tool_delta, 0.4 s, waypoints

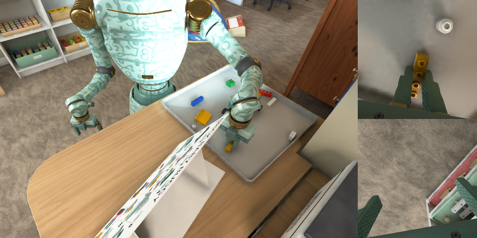R -450 881 694, 0 100 0, 100 0 -2, 110. L 199 637 456, 1 100 0, 77 0 -64, 14. Base. Camera 1440, 1 74 67, 100 -1 0

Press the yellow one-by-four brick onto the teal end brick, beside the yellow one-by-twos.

R500500500 L519497464500500490492 B500500500
